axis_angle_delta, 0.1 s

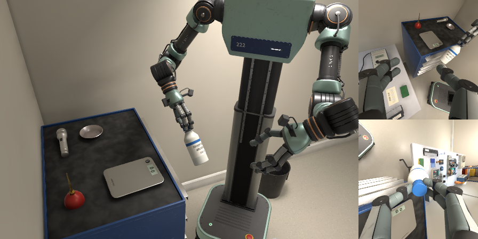R 425 -186 177, 36 59 -72, 54 50 67, 19, tips 0 -18 144, 12 17 146, -12 19 146. L 618 93 286, 15 -76 -63, -95 -28 11, 75, tips 0 47 145, 12 -46 147, -12 -46 147. Camera 1272 130 808, -77 -32 -55, -38 92 1

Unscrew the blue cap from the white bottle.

right position: 2.7 4.0 1.0; rotation: 0.76 0.58 0.29 2.5; gripper: 0.4; thumb: 0.0 2.2 -1.0; index: 0.0 -1.6 -0.6; middle: 0.0 -1.9 -0.7
left position: -2.2 -1.8 -2.3; rotation: -0.46 -0.43 -0.78 8.2; thumb: 0.0 0.0 0.0
